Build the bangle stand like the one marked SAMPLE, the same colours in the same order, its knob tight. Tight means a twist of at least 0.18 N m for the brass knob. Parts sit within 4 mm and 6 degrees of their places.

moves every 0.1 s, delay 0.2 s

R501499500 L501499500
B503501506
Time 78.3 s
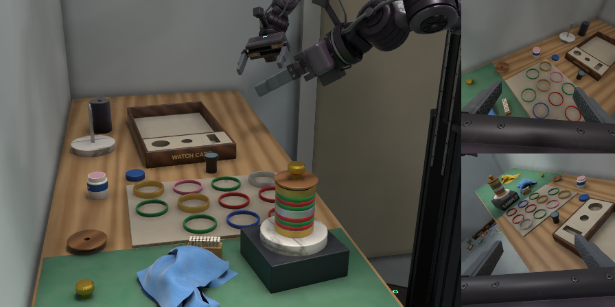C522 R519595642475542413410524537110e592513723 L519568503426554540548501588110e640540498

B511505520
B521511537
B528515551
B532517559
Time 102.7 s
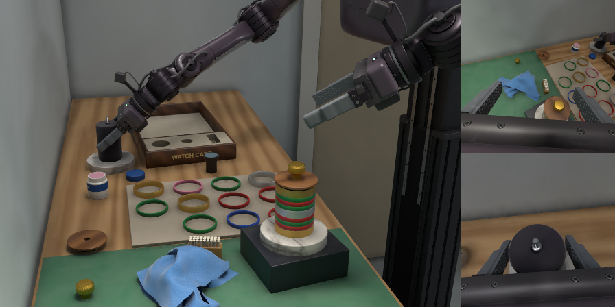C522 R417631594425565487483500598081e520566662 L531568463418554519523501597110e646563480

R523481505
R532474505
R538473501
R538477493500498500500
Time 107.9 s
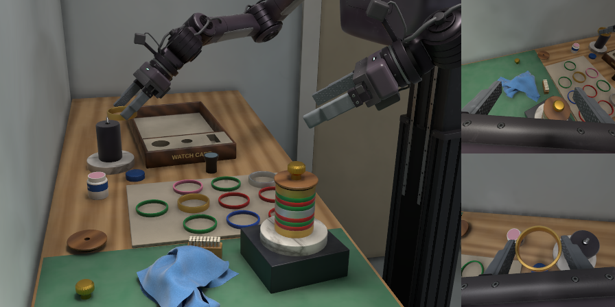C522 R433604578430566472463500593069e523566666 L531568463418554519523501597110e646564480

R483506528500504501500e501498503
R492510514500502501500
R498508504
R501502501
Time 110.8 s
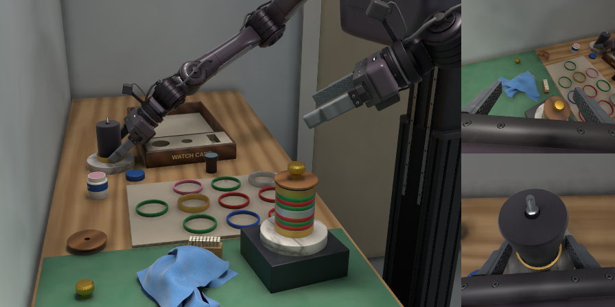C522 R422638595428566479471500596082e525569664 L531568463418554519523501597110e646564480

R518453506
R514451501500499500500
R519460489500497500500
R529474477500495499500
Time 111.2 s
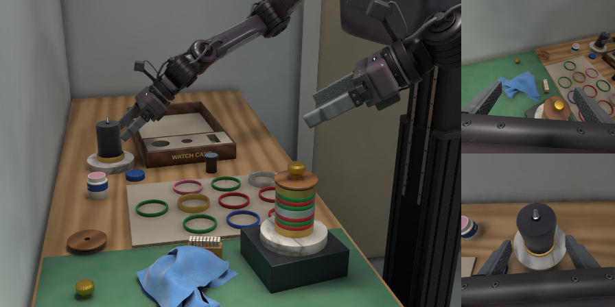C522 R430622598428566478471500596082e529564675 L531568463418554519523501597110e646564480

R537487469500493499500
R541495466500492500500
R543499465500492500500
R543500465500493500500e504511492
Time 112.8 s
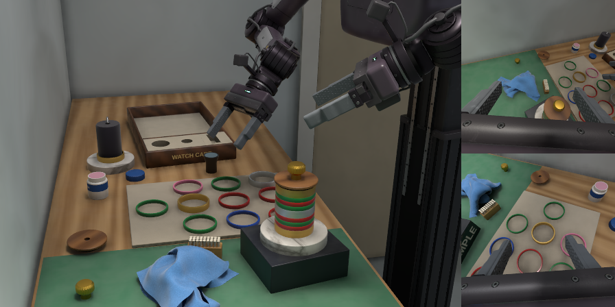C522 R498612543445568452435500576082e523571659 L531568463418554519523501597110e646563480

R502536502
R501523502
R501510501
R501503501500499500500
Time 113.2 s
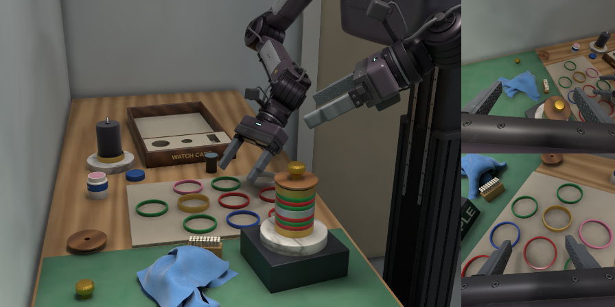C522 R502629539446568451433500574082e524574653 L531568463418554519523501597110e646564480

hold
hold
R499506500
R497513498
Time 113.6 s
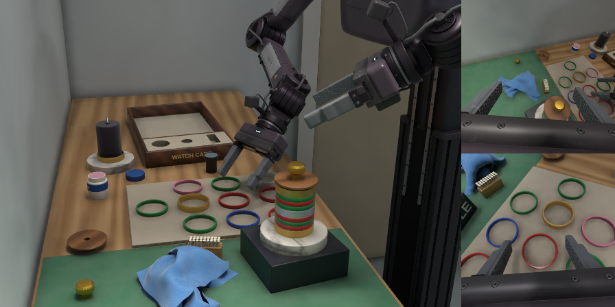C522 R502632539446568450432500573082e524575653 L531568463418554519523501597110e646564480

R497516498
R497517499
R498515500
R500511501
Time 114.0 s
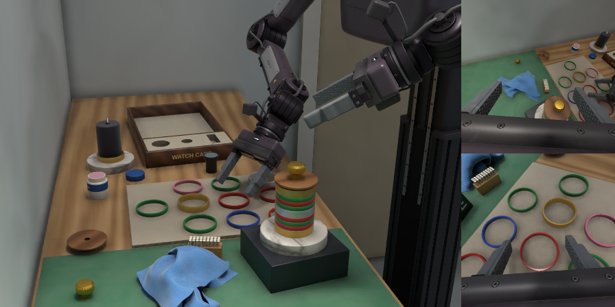C522 R501637538446568450432500573082e525576651 L531568463418554519523501597110e646564480

R501506501
hold
hold
R500499502500500500483
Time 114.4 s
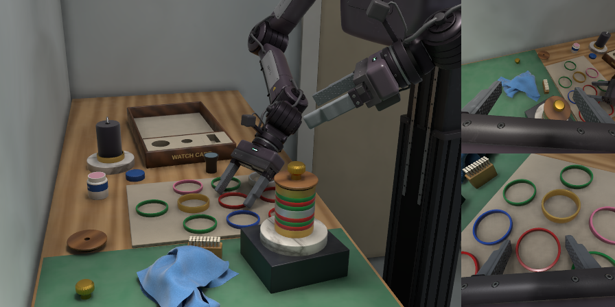C522 R501642538446568450432500573082e526577650 L531568463418554519523501597110e646564480

hold
hold
hold
hold
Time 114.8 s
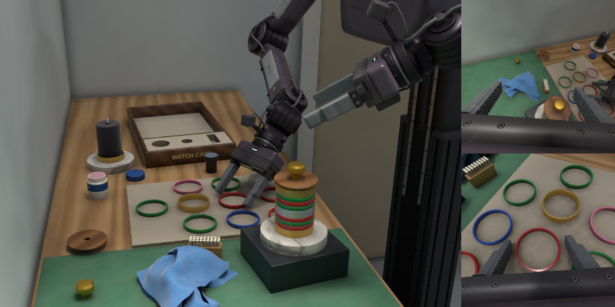C522 R501642538446568450432500573074e526577650 L531568463418554519523501597110e646564480

hold
R501499501499500500496
hold
R500500501500500500500
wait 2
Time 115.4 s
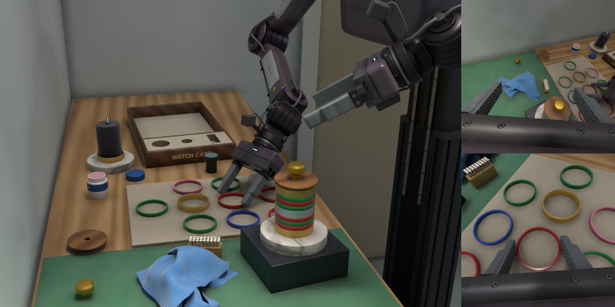C522 R501642538446568450432500573068e526577650 L531568463418554519523501597110e646564480

R500492501
R500482501
R501468501
R501457501e497494508
R500450501
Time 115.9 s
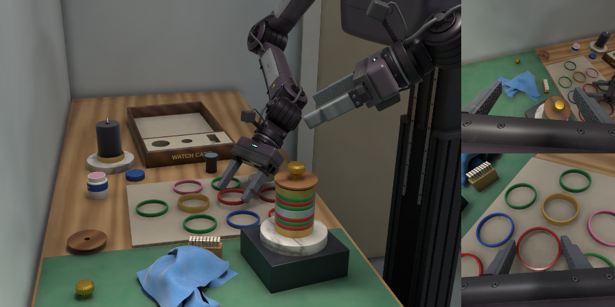C522 R500639538446568450432500573068e525576651 L531568463418554519523501597110e646564480

R500449501
R496450504500501500500
R489455509500502500500
R476470519500504500500e518506515
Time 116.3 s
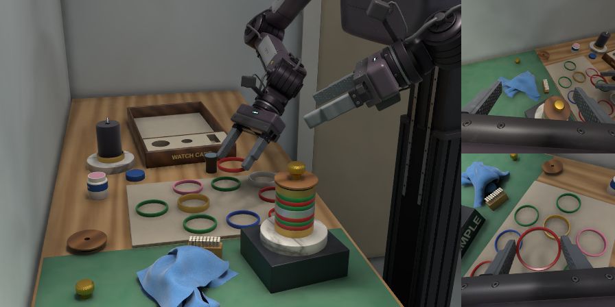C522 R500618538446568450432500573068e523573655 L531568463418554519523501597110e646563480

R465486528500506500500e525508518
R460496532499506500500e524506516
R457498533499507500500e519504512
R457499532500507500500e515503508
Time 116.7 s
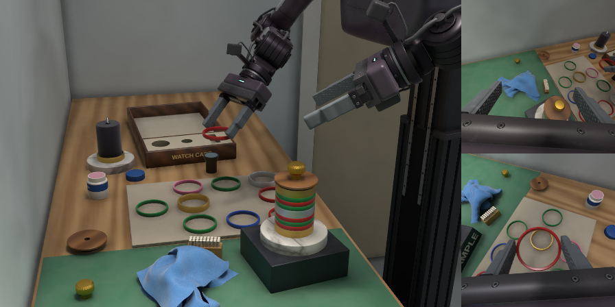C522 R491605545444569453436500577068e529574661 L531568463418554519523501597110e646564480

R457499531500506501500e510502504
R458500532500507501500
R458499533500507500500
R458498533500506500500
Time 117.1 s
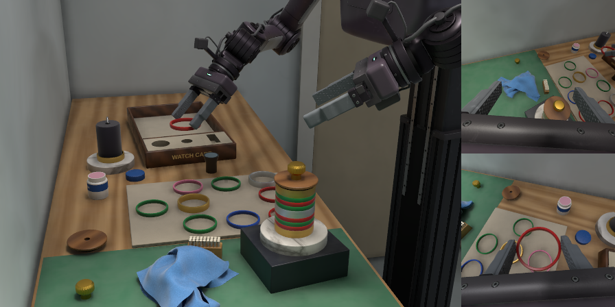C522 R471604559440568459444500583068e536575666 L531568463418554519523501597110e646563480

R458499533500506500500e497499498
R458499532500507500500e495499497
R459499531500507500500e492498497
R459499532500506501500e489496498
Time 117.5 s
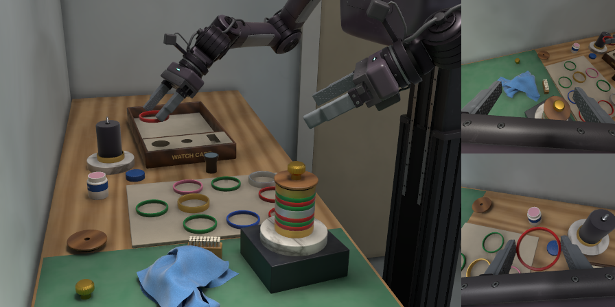C522 R452604573436568465452500588068e536575667 L531568463418554519523501597110e646563480

R459499533500506501500e488495497
R461499532500506500500e487495495
R465501528500506500500e487495494
R476506519
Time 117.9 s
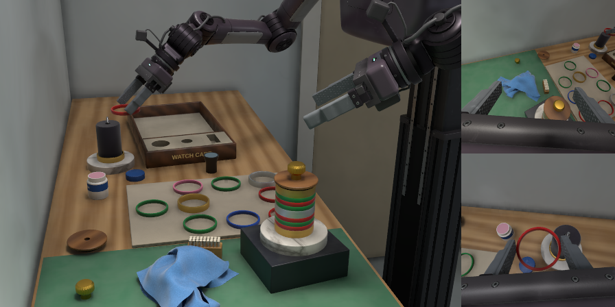C522 R433605587433568471461500592068e532573666 L531568463418554519523501597110e646564480

R489510509500502500500
R498507504
hold
hold
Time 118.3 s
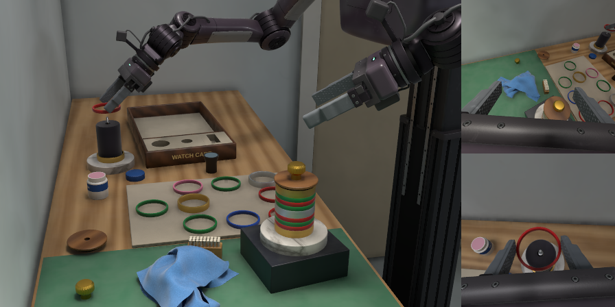C522 R422607595431568475467501594068e529572664 L531568463418554519523501597110e646563480

hold
R501507500
R501514501
R501516501
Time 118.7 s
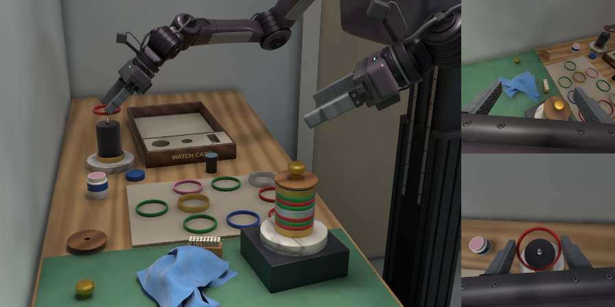C522 R422608595431568476467500594068e529572664 L531568463418554519523501597110e646563480

R501516501
R501517501
R502519500
R501525501
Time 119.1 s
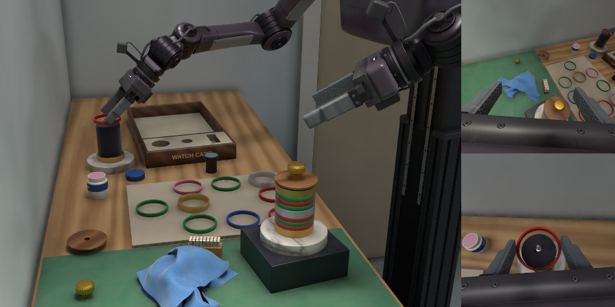C522 R422615595431568476467500594068e529572664 L531568463418554519523501597110e646563480

R501530501e502507492
R501530500
R501527500
R501519501
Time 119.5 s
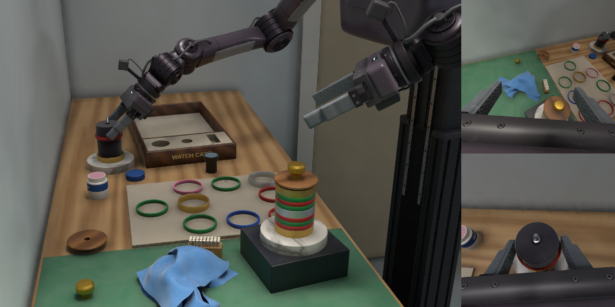C522 R422626595431568475467501594068e530574663 L531568463418554519523501597110e646563480

R501511502500500501514
hold
R501501501
hold
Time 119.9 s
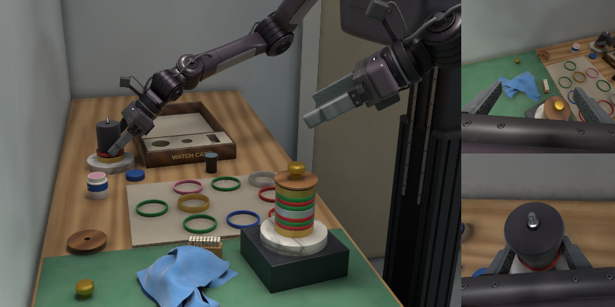C522 R422635595431568475467500594068e531575661 L531568463418554519523501597110e646564480

hold
hold
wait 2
R505493502
R510484504
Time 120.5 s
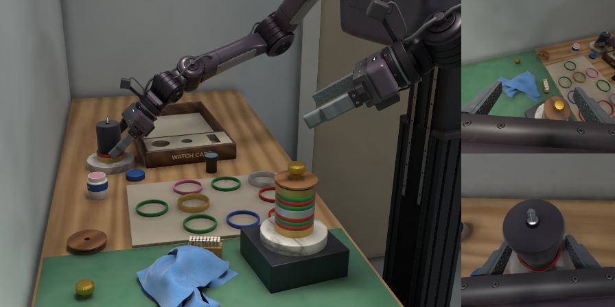C522 R422636595431568475467500594082e531575661 L531568463418554519523501597110e646564480

R515472506
R518461506e509494517
R515454504e507494513
R513455499e502495508
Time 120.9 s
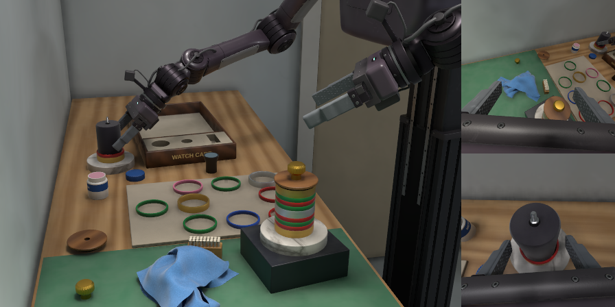C522 R426629596431568475467500594082e533574666 L531568463418554519523501597110e646564480

R524468489500497499500e505498507
R537483480500495499500e510500507
R544493476500494500500e513500508
R547497476500494500500e513500507
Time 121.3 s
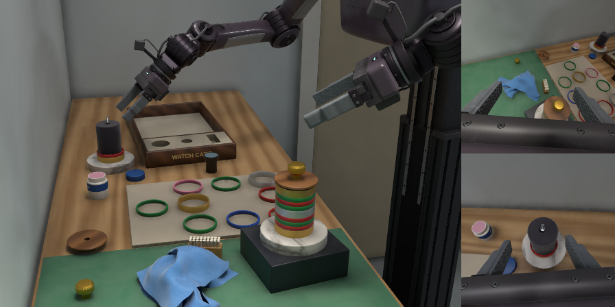C522 R434611595432568474465500594082e536572671 L531568463418554519523501597110e646563480

R547499476500495500500e511500506
R546500476500495500500e509499505
R546501476500494500500e507499505
R546500475500494500500
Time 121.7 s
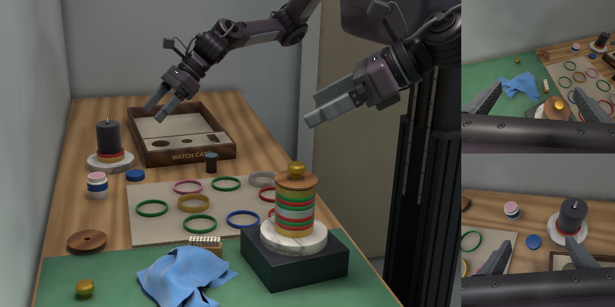C522 R454609584434568469457500590082e542571675 L531568463418554519523501597110e646563480

R546500475500494500500
R546499476500495500500
R546500476500495500500
R545503476500494500500
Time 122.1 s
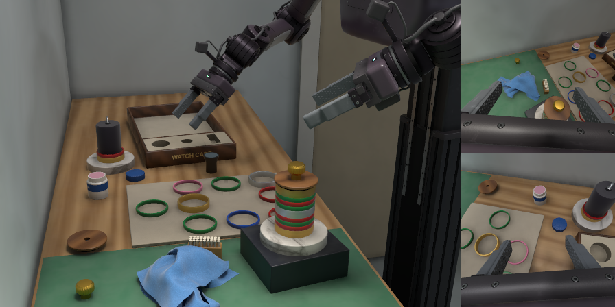C522 R475610573437569463449500586082e543570678 L531568463418554519523501597110e646564480

R538515480500495499500e492507487
R530529486500497499500e500511485
R517540493499498500500
R506543498
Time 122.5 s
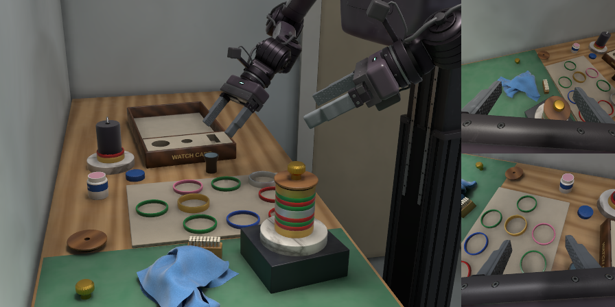C522 R494613563441569459443500582082e539571674 L531568463418554519523501597110e646563480

R502534501
R501521502500500500500
R500510502
R500503501
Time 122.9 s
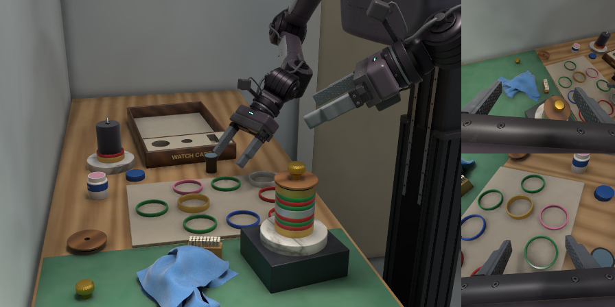C522 R498629561441569457441500581082e541574670 L531568463418554519523501597110e646563480

hold
hold
R498505500
R496512499
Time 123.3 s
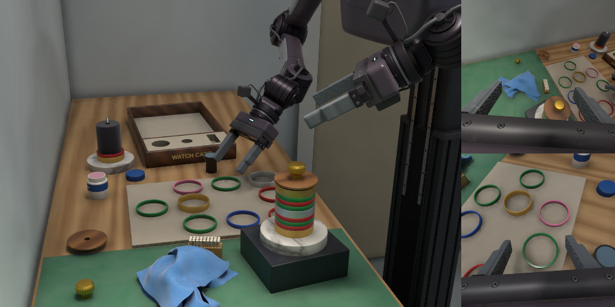C522 R498632561441569457441500581082e541575670 L531568463418554519523501597110e646563480

R496517498
R497517499
R499515500
R501511501
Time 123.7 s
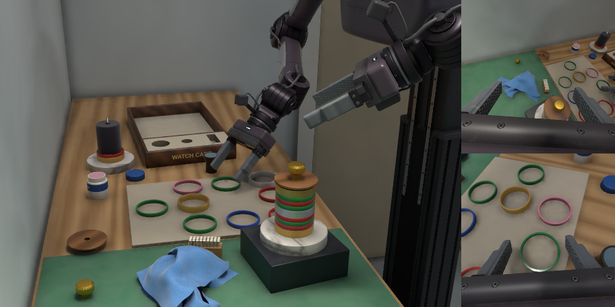C522 R496638560441569457441500581082e541576668 L531568463418554519523501597110e646563480

R501506501
hold
hold
R501499501500500500483
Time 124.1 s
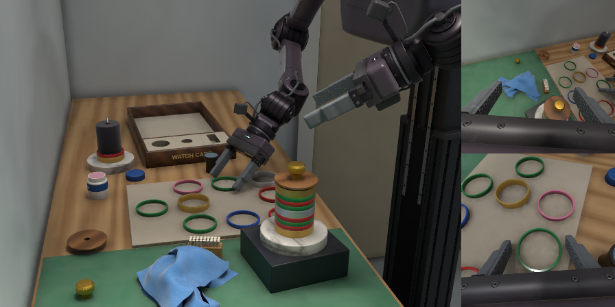C522 R496642560441569457441500581082e542577667 L531568463418554519523501597110e646563480

hold
hold
hold
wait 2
R500500501500500500494
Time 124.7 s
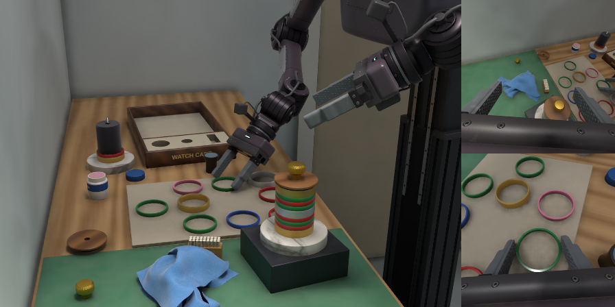C522 R496642560441569458441500581069e542577667 L531568463418554519523501597110e646563480

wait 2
R500491501
R500480501
R500465502
R501452501
R500446501
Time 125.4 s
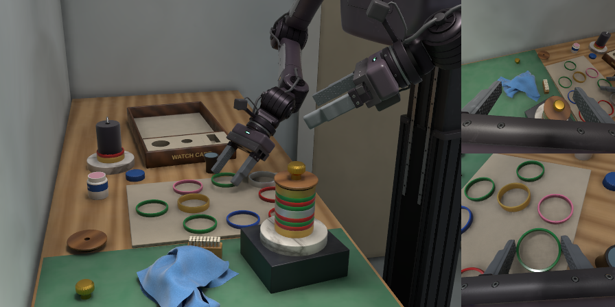C522 R496638560442569458441500581069e541576668 L531568463418554519523501597110e646563480

R498446502e495494506
R490451506499501500500e501495507
R479458510499503500500e510499507
R466474516500504500500e522508501
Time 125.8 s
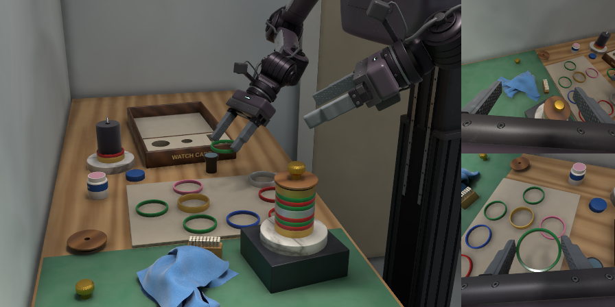C522 R496616560442569458441500581069e538572671 L531568463418554519523501597110e646563480

R457491522500505500500e528515494
R452500526500506500500e523516488
R450500527500507501500e513515483
R450500527500506501500e503512481
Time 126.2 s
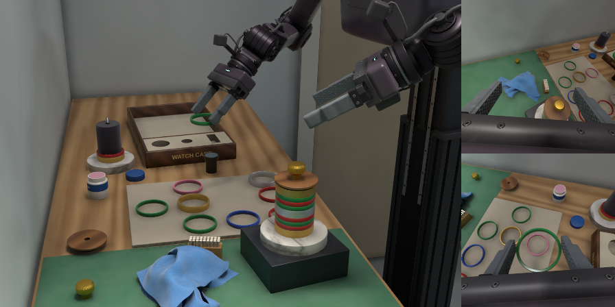C522 R482604566439569461446500584069e546575672 L531568463418554519523501597110e646563480

R450499526500506500500e494510481
R450498525500506500500e487506482
R450499525500506500500e483503484
R450499526500506500500e479501486
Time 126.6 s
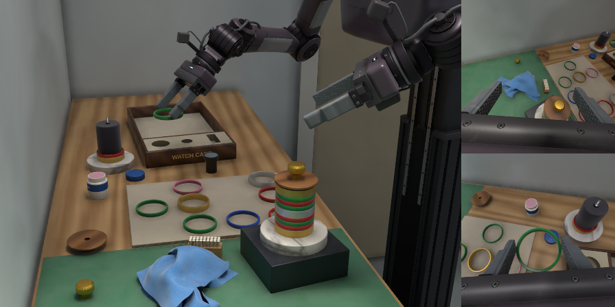C522 R459604577436569467454500589069e549581665 L531568463418554519523501597110e646563480

R451499526500506500500e477498488
R452498525500506501500e475495489
R455499524500506501500e476494491
R469505517500504500500
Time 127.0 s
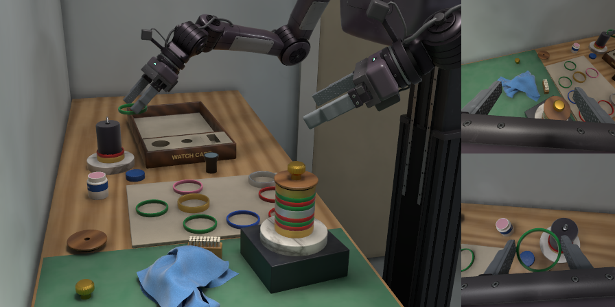C522 R436605588433569473463500593069e541581658 L531568463418554519523501597110e646563480

R485511510500502500500
R496508504500501501500
R500502502
hold
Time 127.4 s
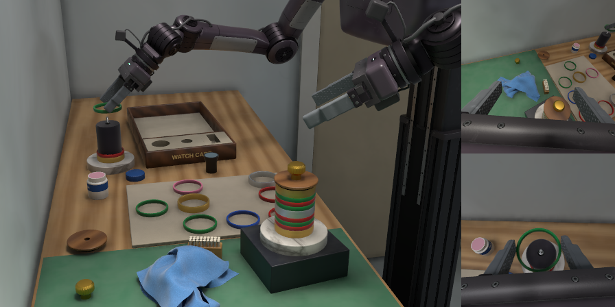C522 R422607595432569477468501595069e533579656 L531568463418554519523501597110e646564480

hold
hold
hold
R501505500
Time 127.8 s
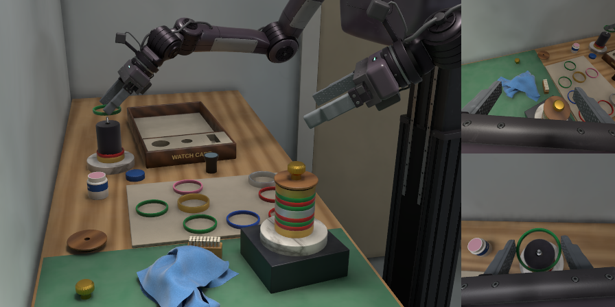C522 R421608595431569477469500595069e533579656 L531568463418554519523501597110e646564480

R501512500
R501516500
R500517501
R500517501
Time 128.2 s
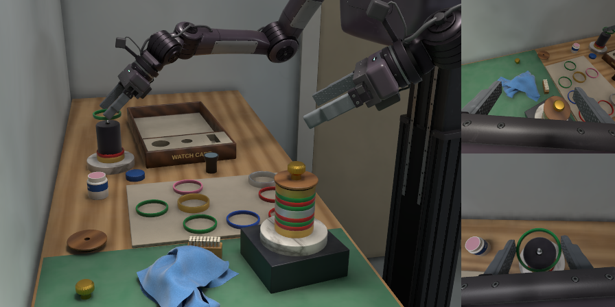C522 R421612595431569477469500595069e534579657 L531568463418554519523501597110e646564480

R501517501
R502522501e502502496
R501528501e502503494
R501529501
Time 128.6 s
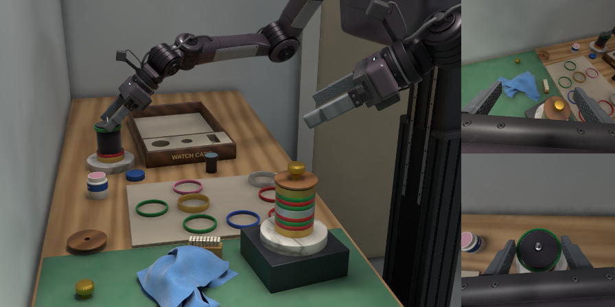C522 R421620595431569477469500595069e534579657 L531568463418554519523501597110e646564480

R501525501
R501517501
R501510501500500500513
R501504500
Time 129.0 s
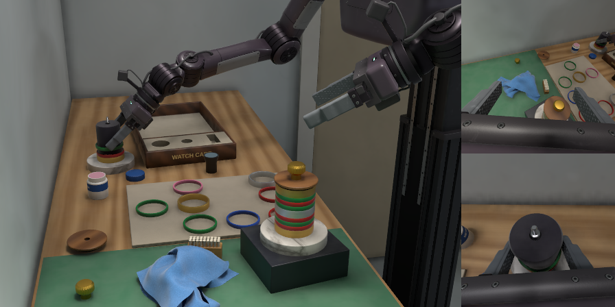C522 R421632595431569477469500595069e535580655 L531568463418554519523501597110e646563480

hold
hold
hold
hold
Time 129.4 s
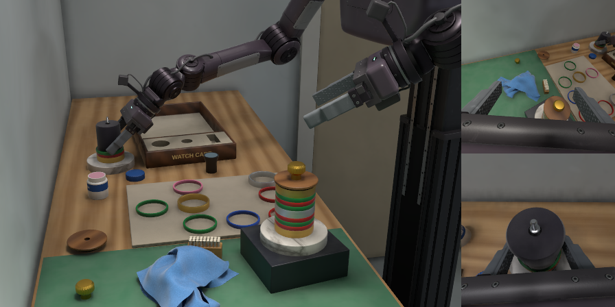C522 R421634595431569477469500595079e534580655 L531568463418554519523501597110e646563480

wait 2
R507494503
R514486505
R521473507e515500515
R524462507e517500516
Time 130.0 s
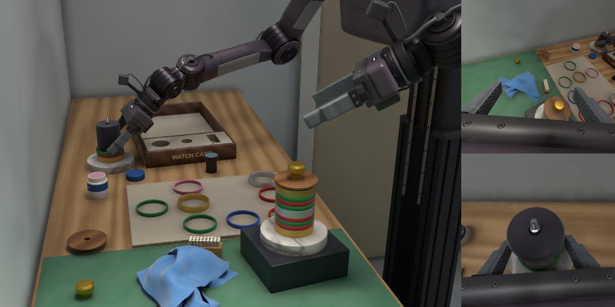C522 R422633595431569477469500595082e535580656 L531568463418554519523501597110e646563480

R521455502e511499511
R518456494500498500500e505500503
R526471481500495500500e507502501
R537488470500492500500e511503502
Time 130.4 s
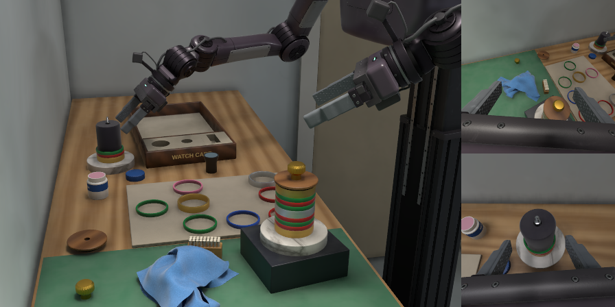C522 R431618597431569477469500595082e542579663 L531568463418554519523501597110e646564480

R543496466500491500500e513502503
R545498466500491500500e512501504
R545500465499491500500e509500504
R544500465499491500500e506500503
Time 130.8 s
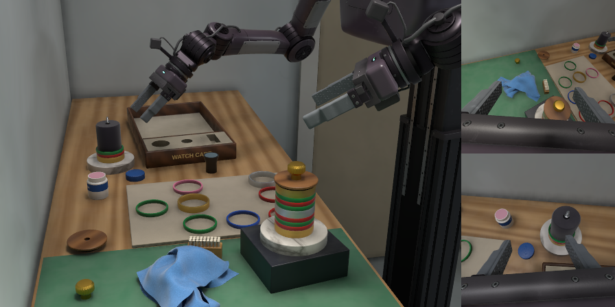C522 R446610586434569470459500591082e547580664 L531568463418554519523501597110e646563480

R543500466500492500500e503499502
R543500467500492500500e500499502
R544500467500491500500e497499501
R544499466499491500500e493500498
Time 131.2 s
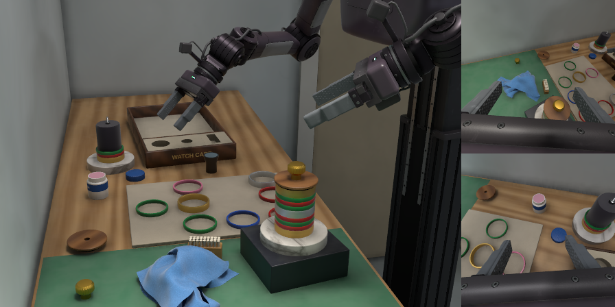C522 R466610570438569462447500585082e550580666 L531568463418554519523501597110e646563480

R544499466499491500500e490501495
R544500466500491500500e488502491
R544499466500492501500e484502486
R545499466499492501500e475499484
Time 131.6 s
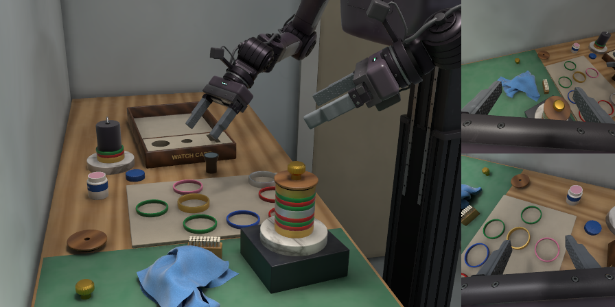C522 R486610555444569453436500577082e547579666 L531568463418554519523501597110e646563480

R545500467499491500500e468497480
R545500467500491499500e464495474
R546500467500491500500e468497467
R545502467500491500500e476498463
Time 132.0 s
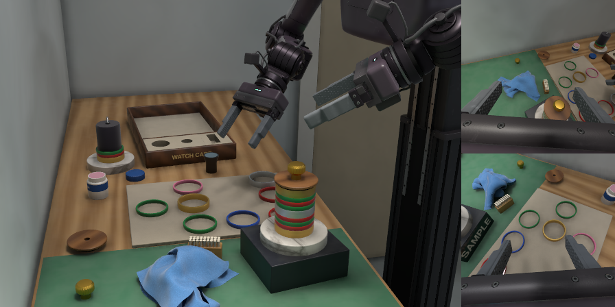C522 R505609540450568446427500568082e536579659 L531568463418554519523501597110e646563480

R541514471500492500500e485500466
R534526477500494500500e498505474
R520538488500496499500
R508544497
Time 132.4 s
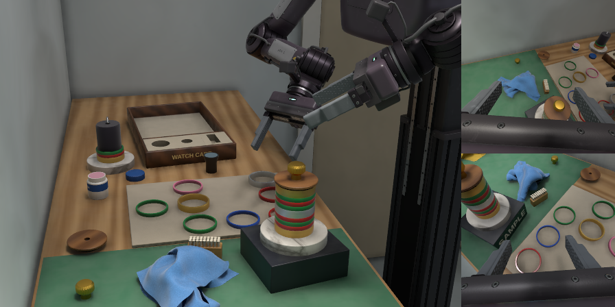C522 R524612525457568441419499559082e524577643 L531568463418554519523501597110e646563480

R502537502
R501524502499499500500
R501511502
R501503502
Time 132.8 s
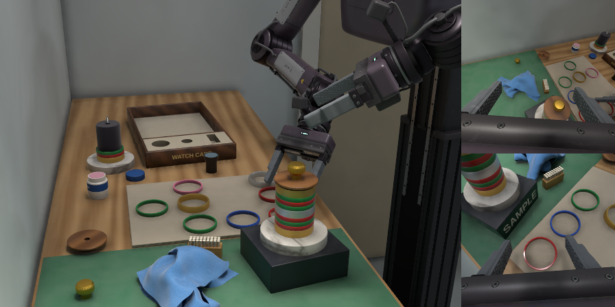C522 R529629522459568439417500556082e527580640 L531568463418554519523501597110e646563480

hold
hold
R499505499
R498512497
